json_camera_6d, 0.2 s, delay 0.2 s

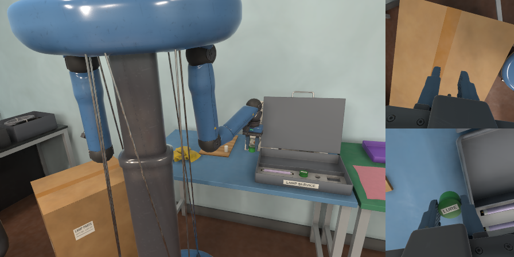R 312 98 1268, 5 93 36, 90 11 -41, 35. L -517 99 1380, -5 79 61, 71 46 -54, 31. Base. Camera 647, -6 -93 -35
{"right": {"position": [0.312, 0.098, 1.268], "rotation": [0.425, -0.341, 0.838, 0.904, 0.111, -0.413], "gripper": 0.035}, "left": {"position": [-0.517, 0.099, 1.380], "rotation": [0.705, -0.403, 0.584, 0.708, 0.461, -0.536], "gripper": 0.031}, "base": [0.000, 0.000, 0.000]}

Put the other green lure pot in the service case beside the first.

{"right": {"position": [0.374, 0.123, 1.196], "rotation": [0.395, -0.348, 0.851, 0.917, 0.090, -0.389], "gripper": 0.031}, "left": {"position": [-0.517, 0.099, 1.381], "rotation": [0.705, -0.402, 0.585, 0.708, 0.461, -0.536], "gripper": 0.031}, "base": [0.000, 0.000, 0.000]}
